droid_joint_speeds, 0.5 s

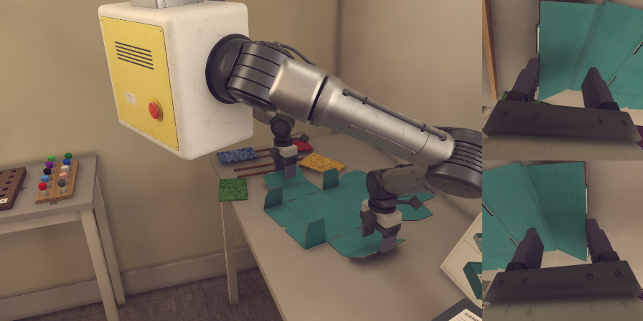R joints 55 53 -103 104 57 -56 76, 387 -276 852, 1 5 -100, -23 -97 -5, 63. L joints 61 33 -101 83 68 -60 45, 491 177 852, -1 -5 -100, -22 -97 5, 63. Torso joints 501. Base. Camera -461 -801 1565, 55 71 -44, 77 -63 -6

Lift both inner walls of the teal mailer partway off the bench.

[-0.08, 0.09, 0.00, -0.09, 0.06, 0.25, -0.18, 0.40, -0.05, 0.04, 0.02, -0.16, 0.20, 0.16, -0.28, 0.41, 0.003, 0.000, 0.000, 0.000]
